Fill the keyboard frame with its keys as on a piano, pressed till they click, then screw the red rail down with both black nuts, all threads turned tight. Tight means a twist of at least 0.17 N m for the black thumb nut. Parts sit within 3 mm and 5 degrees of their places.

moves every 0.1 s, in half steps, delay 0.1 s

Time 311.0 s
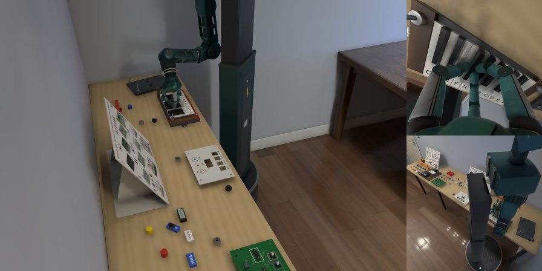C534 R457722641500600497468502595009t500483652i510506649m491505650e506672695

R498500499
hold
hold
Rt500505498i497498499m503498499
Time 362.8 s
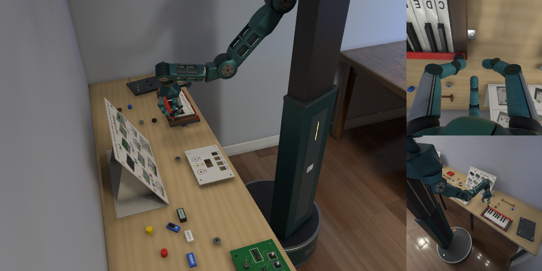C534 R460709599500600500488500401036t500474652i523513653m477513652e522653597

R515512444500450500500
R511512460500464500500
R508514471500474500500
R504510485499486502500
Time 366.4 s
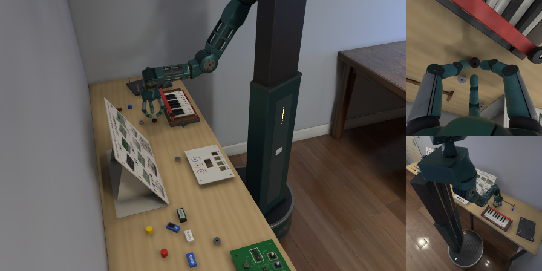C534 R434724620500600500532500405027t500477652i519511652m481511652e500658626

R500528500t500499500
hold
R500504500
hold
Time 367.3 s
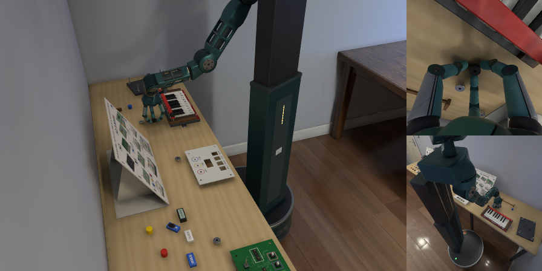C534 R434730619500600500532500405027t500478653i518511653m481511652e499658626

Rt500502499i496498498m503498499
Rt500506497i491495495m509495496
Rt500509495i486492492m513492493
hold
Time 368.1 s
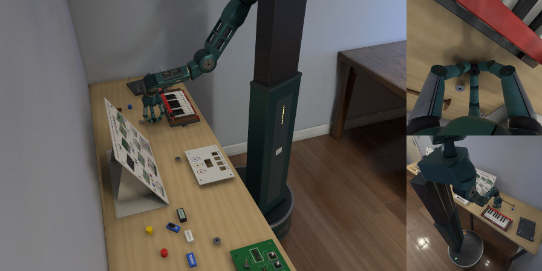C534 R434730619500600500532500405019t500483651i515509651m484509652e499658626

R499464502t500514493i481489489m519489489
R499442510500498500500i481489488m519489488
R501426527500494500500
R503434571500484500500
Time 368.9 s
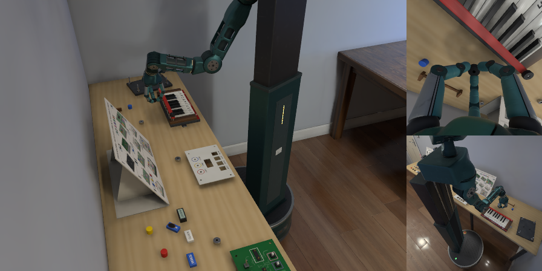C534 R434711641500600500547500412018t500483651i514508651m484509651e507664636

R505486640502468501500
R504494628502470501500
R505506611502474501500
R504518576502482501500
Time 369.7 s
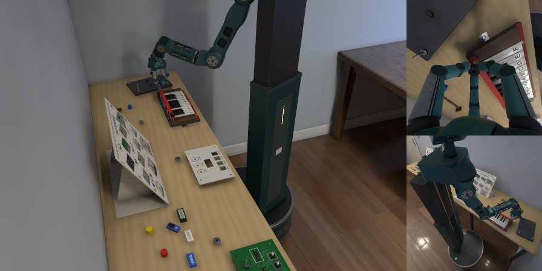C534 R435712682499600500573500431018t500483651i514508651m484509651e511665652

hold
Rm519487488
Rt500515492m519487488
Ri482489489m519487488
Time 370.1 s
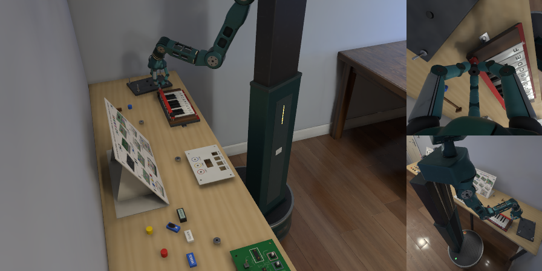C534 R435712682499600500572501431018t500483651i514508651m484509651e511665652

R502502499i482489489m519487488
R504504499t500514493i482489489m519487488
R502506499i482489489m519487488
R500508500498498499500i482489489m519487488
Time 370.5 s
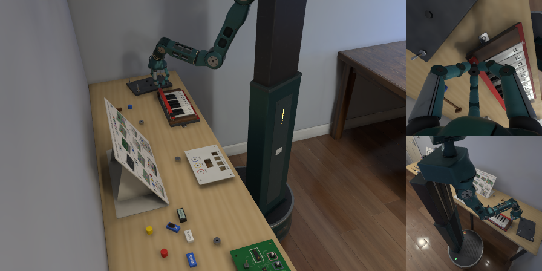C534 R436713682499600500572501431018t500483651i514508651m484509651e512666652

R500510500i482489489m519487488
R499512502500500500500i482489489m519487488
R500514500i482489489m519487488
R500512500m519487488
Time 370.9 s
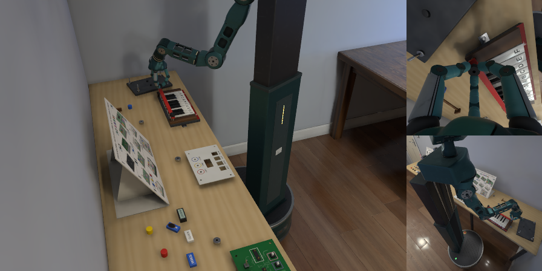C534 R436715682500600500573500431018t500483651i514508651m484509651e512666652

R500508500m519487488
Rm519487488
Rm519487488
Rm519487488
Rm519487488
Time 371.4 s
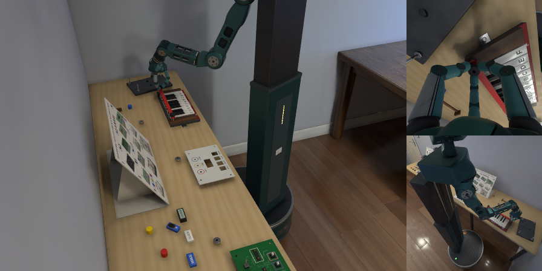C534 R436716682500600500573500431018t500483651i514508651m484509651e512666652

R502500501501504498500m519487488
R502500501501510498500m519487488
R500500500500528500500i483489490m519486488
R502500501500550500500i483489490m519486488
R502500501501572498500i483489490m519486488
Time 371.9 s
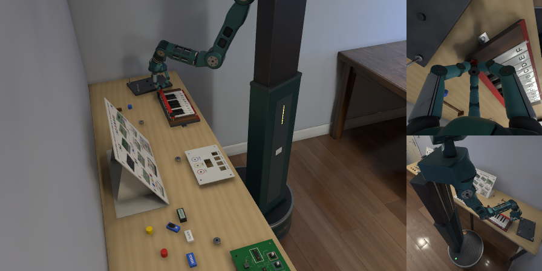C534 R436716682500600500566500425018t500483651i514508651m484509651e511665652

R500500500501586498500i483489490m519486488
R500500500502594499500i483489490m518486488
R500500500502596501500i483489490m518486488
R499500502500596500500i483489490m518486488
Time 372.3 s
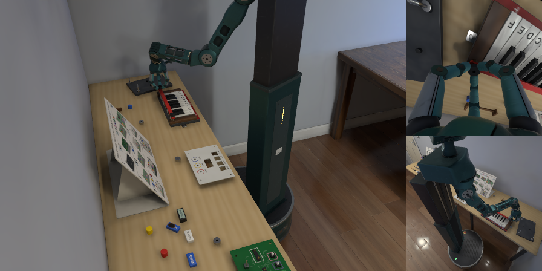C534 R436716681500600500512500401018t500483651i514508651m484509651e502661651

R499500502500594500500i483489490m518486488
R499500502501594498500i483489490m518486488
R499500502501592498500i483489490m518486488
R499500504500576500500i483489490m518486488
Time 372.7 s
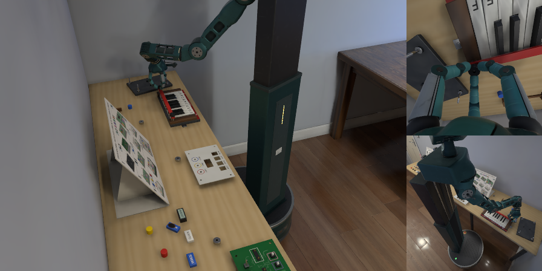C534 R436717681500600500445500416018t500483651i514508652m484509651e490653654

R501500504500554500500i483489490m517486488
R501500504500530500500i483489490m517486489
Ri483489489m517486488
Ri483489489m517486488
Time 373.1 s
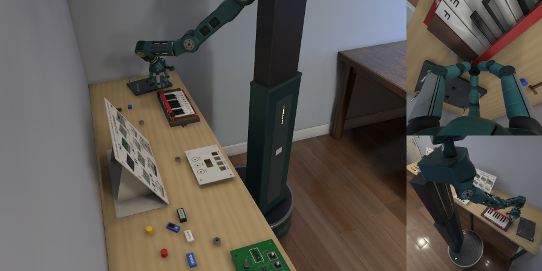C534 R436717681501600501416501446018t500483651i515509652m484509651e483645657

Ri483489489m517486488
R502500501500500500500i483489489m517486488
Ri482489489m517486488
R501500502i483489489m518486488
Ri483489490m518486488
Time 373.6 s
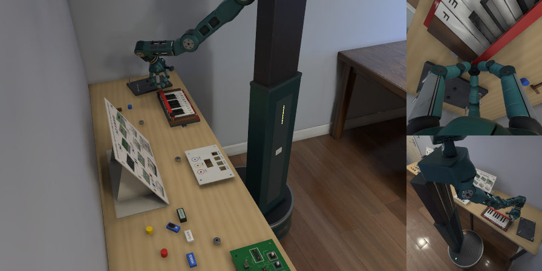C534 R436717681501600501415502447018t500483651i515508651m484509651e483645657

Rt500511495i485490492m515488491
Rt500505498i494496497m507495497
Rt500499500i501500500m499500500
Rt500499500
Rt500498500i501501500m499501500
Rt500498500m499501500
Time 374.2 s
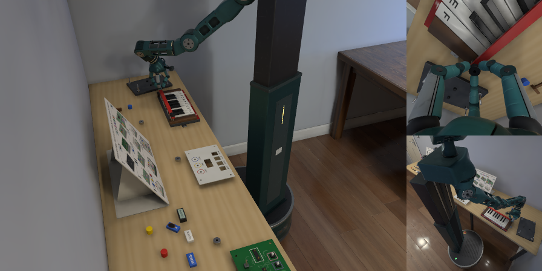C534 R436716681502600501415502447022t500482651i517510652m482510652e483645657

Rt500495500i503502499m497502499
Rt500495501i505503500m495503500
Rt500495501i506504500
Ri504502501m498501501
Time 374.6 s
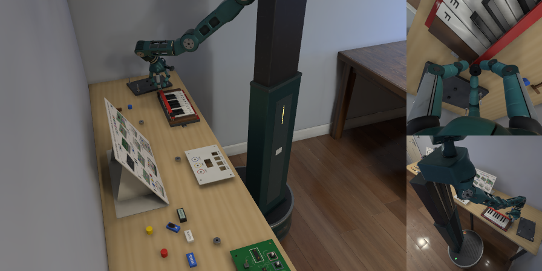C534 R436716682501600501415502447029t500477652i519511652m479512651e483645657

Rt500498500
R498500499499498502500
R498500501498492501500t500499500
R498500501498478501500
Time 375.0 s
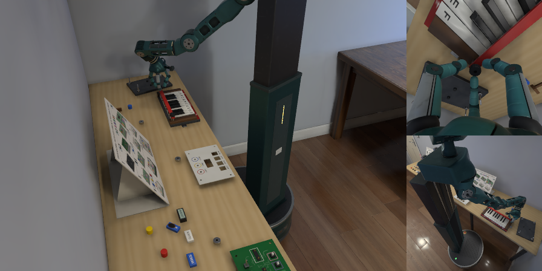C534 R436716682501600501416501446036t500474652i523513653m477513652e483645657

R498498499500462500500
R499496498500444500500
R501496498500430500500
R500496500500422500500
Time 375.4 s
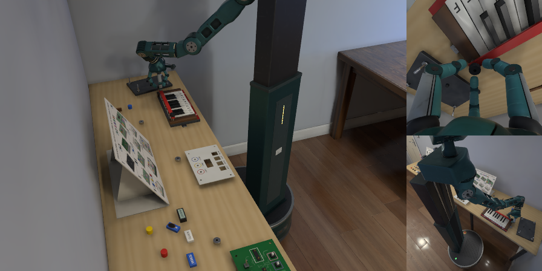C534 R435716682500600500433500426036t500474652i523513653m477513652e487649655

R500496500500420500500
R502496501500432500500
R502498501500450500500
R498498491499472502500
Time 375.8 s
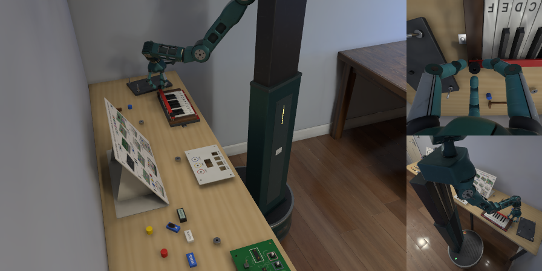C534 R435715682501600500482500402036t500474652i523513653m477513652e497657652

R500500479
R508500477
R517500482
R522502481
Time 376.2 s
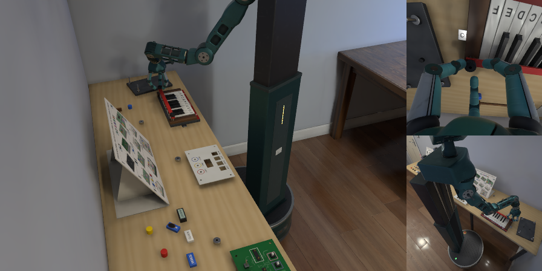C534 R436715679500600500495500400038t500472653i523513653m477513652e500660650

R521504475t500504499
R510502470t500505499
R494502467t500506499
R478502475t500506498
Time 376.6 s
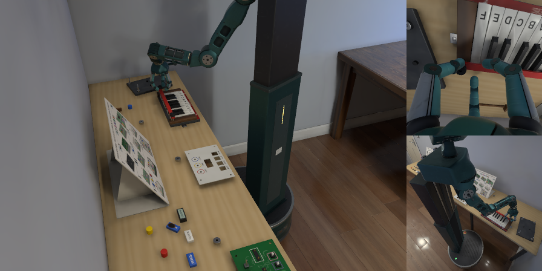C534 R440715674500600500494500400039t500470653i523513653m477513652e504662648

R468500489500500500500t500505498
R460498501t500503499
R464498511t500499500
R476500518t500497501
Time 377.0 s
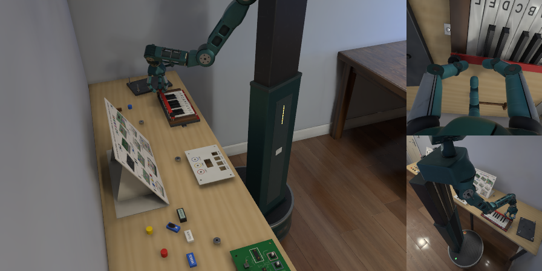C534 R435715671500600500494500400033t500478651i523513653m477513652e499659647

R487500525t500495502
R499500527t500494503
R512502526t500492503
R521504520t500492503
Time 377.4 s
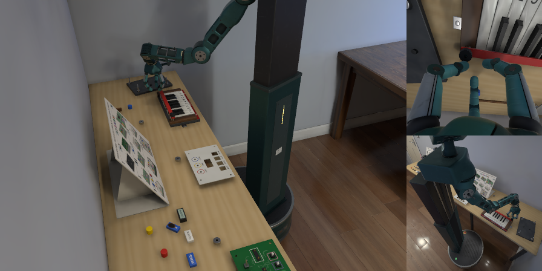C534 R431715675500600500495500400033t500479651i523513653m477513652e495657649

R530506512t500491503
R534506503t500493502
R535506495t500494502
R529506485
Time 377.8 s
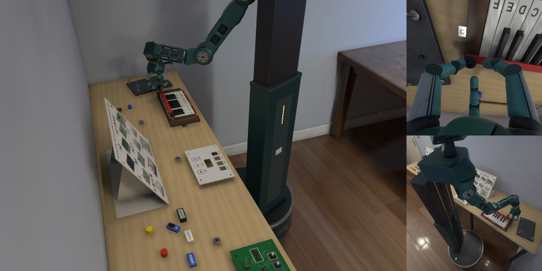C534 R435714678499600500495500400038t500471653i523513653m477513652e499659650

R521504477t500501500
R507502473t500503499
R494500469t500505499
R479498478t500506498
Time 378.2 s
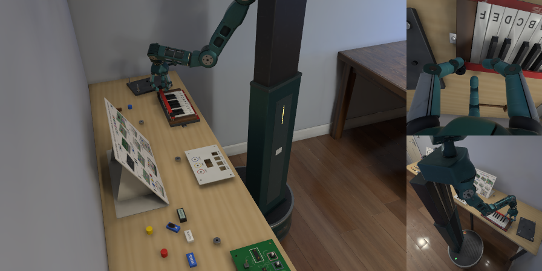C534 R439715674500600500494500400041t500467654i523513653m477513652e504662648

R468498489t500507498
R459498499t500507498
R449498505t500506498
R453496518
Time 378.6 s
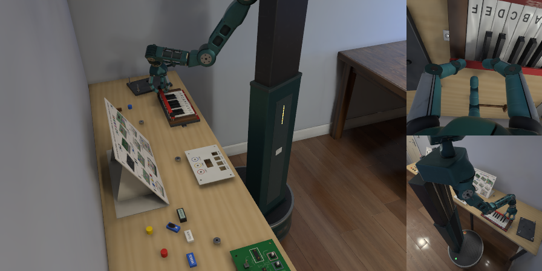C534 R438716671502600499493500400035t500476652i523513653m477513652e500660647

R480504528t500498501
R500500529t500496502
R516498525t500495502
R524498519t500494502
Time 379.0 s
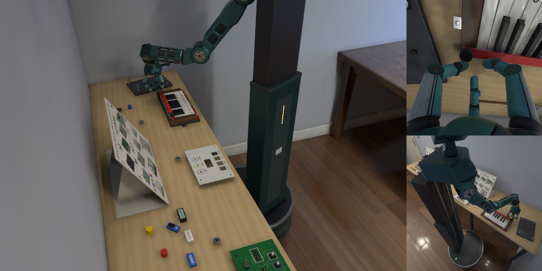C534 R430716675500600500494500400033t500479651i523513653m477513652e495657649

R530504510t500492502
R533506501
R535506495t500496501
R530508488t500498501
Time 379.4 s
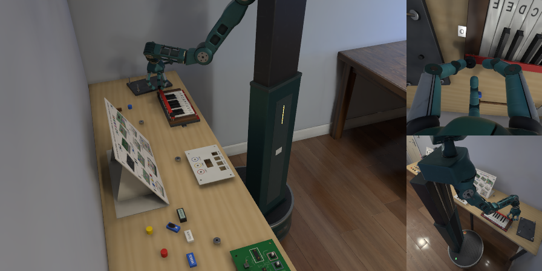C534 R434715678499600500495500400037t500472652i523513653m477513652e499659650

R523506477
R508504469t500502500
R494502469t500503500
R479500478t500505499
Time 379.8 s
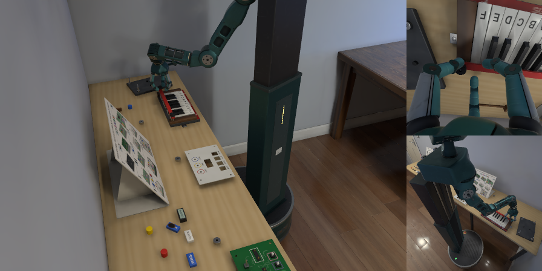C534 R439715674500600500494500400040t500468654i523513653m477513652e504662648

R470498490t500505499
R459498497t500506499
R449498503t500507498
R445498512t500508498
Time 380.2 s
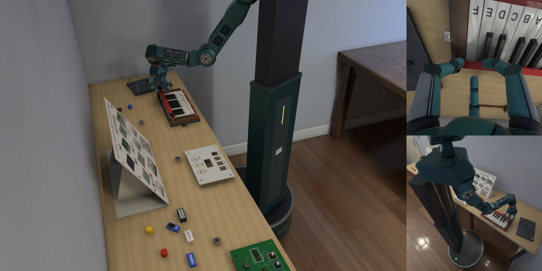C534 R439716672503600500492500400039t500469654i523513653m477513652e500660647

R443498520t500508498
R446498524
R451498526t500502499
R452496522t500499500
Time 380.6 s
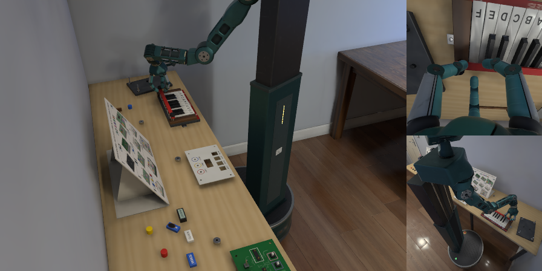C534 R439716674505600500490500401033t500478652i523513653m477513652e497658649

Rt500495501
R451494513t500491503
Rt500489503
Rt500487504
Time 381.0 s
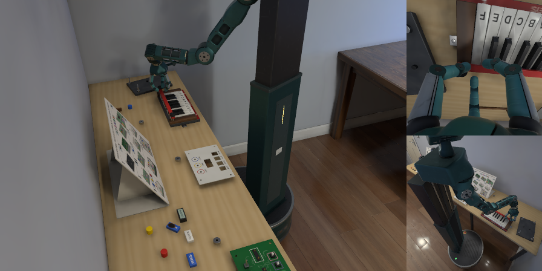C534 R439716676505600499491500400030t500483649i523513653m477513652e498659649

R451494511t500485505
R457494513t500483505
R467494516t500482505
R469494516t500481505
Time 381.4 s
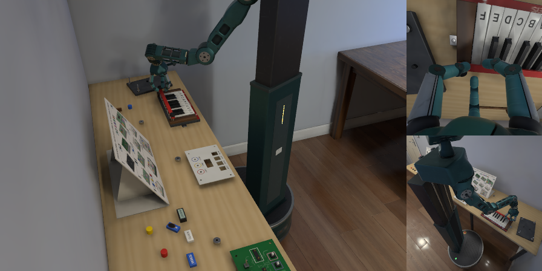C534 R439716676504600499492500400031t500482650i523513653m477513652e499659649

R473500509t500488503
Rt500499500
Rt500508499
Rt500510498
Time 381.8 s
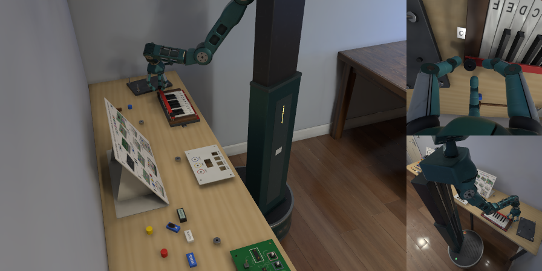C534 R434716678501600500494500400044t500463655i523513653m477513652e499659650

Rt500508498
Rt500506498
R500500500t500507498
Rt500507498
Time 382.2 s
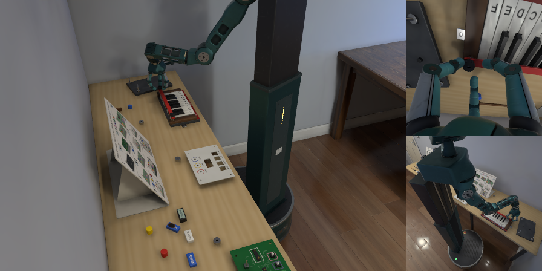C534 R435716678500600500494500400039t500469653i523513653m477513652e499659650

R503498497t500507498
Rt500507498
Rt500508498
R504500495
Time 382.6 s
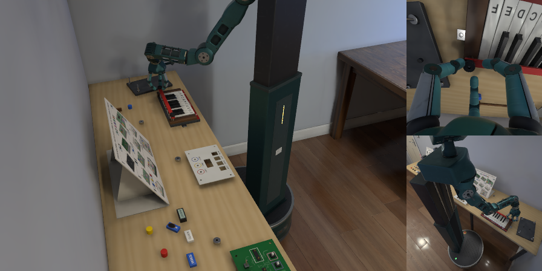C534 R435716678500600500494500400038t500470653i523513653m477513652e499660650

R513498491t500508498
R523496484t500509497
R525498476
R517498469
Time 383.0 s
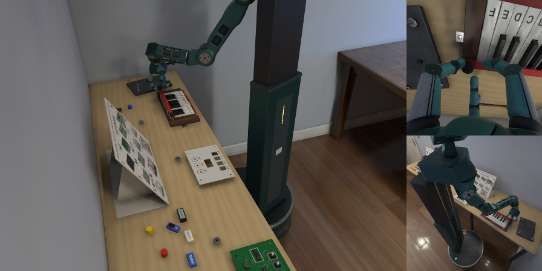C534 R438716678500600500494500400038t500471653i523513653m477513652e502661649

R499500466t500508497
R483502470t500502499
R473500484t500496502
R471500498t500494502
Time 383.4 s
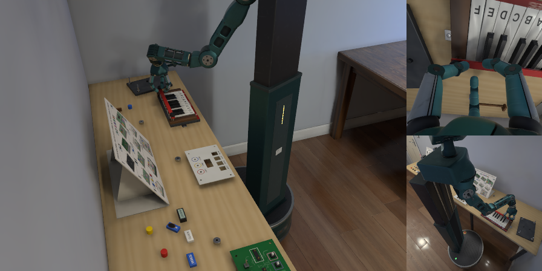C534 R438716671500600500494500400032t500480650i523513653m477513652e503662647

R473498507
R478500513t500496501
R482500522t500494502
R491502526t500493503
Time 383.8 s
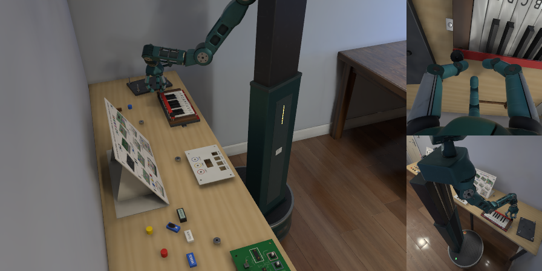C534 R433715671500600500494500400033t500479651i523513653m477513652e497658647

R504502530t500491503
R517504528t500490503
R528504518t500490503
R535506508t500490503
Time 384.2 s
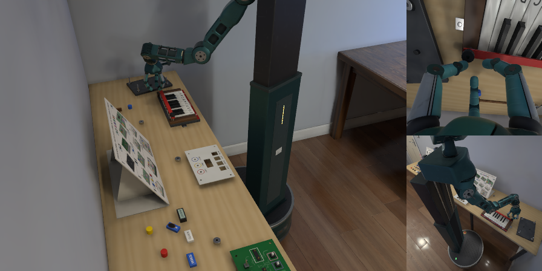C534 R431715676499600500495500400034t500477651i523513653m477513652e496658650

R535506499
R534508491t500497501
R526504482t500501500
R513502475t500505499
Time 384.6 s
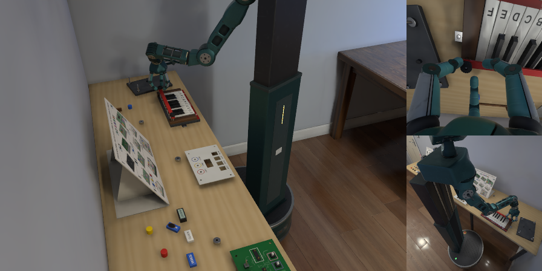C534 R438715677500600500494500400041t500466654i523513653m477513652e502661649

R500500471t500507498
R488500476t500508498
R473500484t500508498
R464498494t500507498
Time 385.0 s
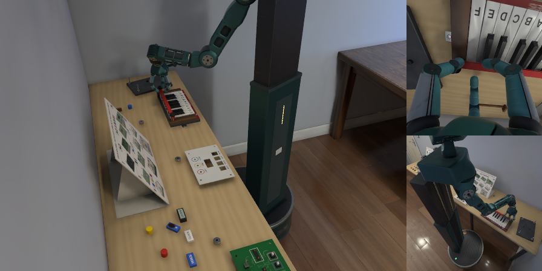C534 R439716672501600500494500400039t500470653i523513653m477513652e503662647

R458498503
R469502514t500499500
R482500522t500497501
R493498527t500495502
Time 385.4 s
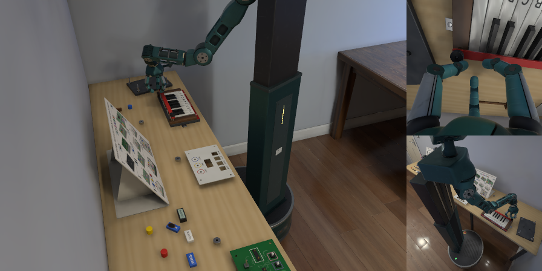C534 R432716671501600500494500400033t500479651i523513653m477513652e497658647

R507498527t500494502
R518500524t500492503
R528502518t500491503
R537506510t500490503
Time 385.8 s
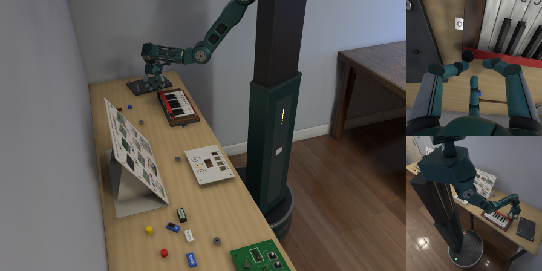C534 R431715676499600500495500400033t500479651i523513653m477513652e496658650

R539506500t500493502
R536508491
R528508481
R516506473t500501500
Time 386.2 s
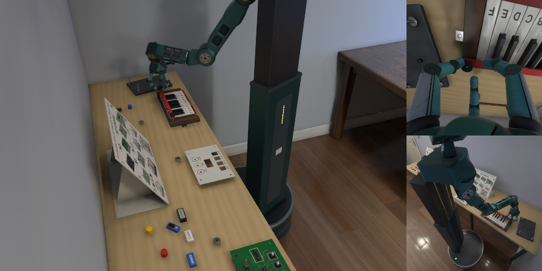C534 R438715677500600500494500400040t500468654i523513653m477513652e502661649

R500502469t500504499
R487500472t500505499
R474498482t500506498
R464498494t500506498
